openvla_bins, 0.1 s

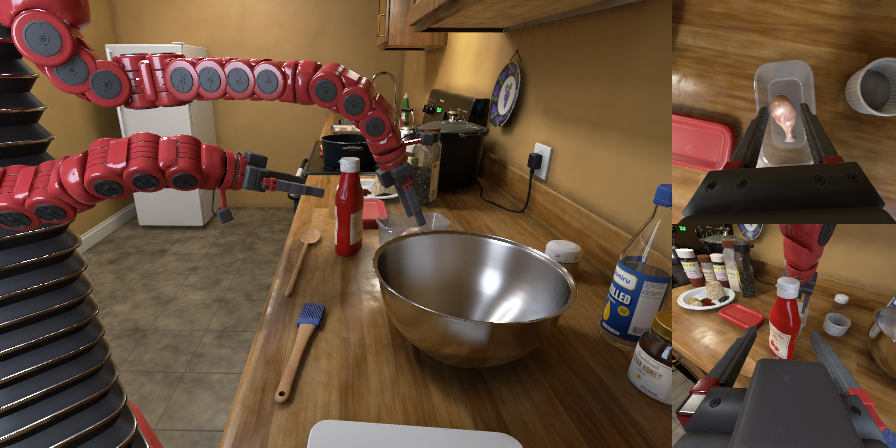R -56 -75 780, 85 12 52, 46 33 -83, 80. L 176 -19 882, 41 80 44, 25 37 -89, 46. Camera 374, 0 -93 -37

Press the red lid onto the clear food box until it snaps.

128 128 128 128 128 128 255 128 124 133 124 117 123 148
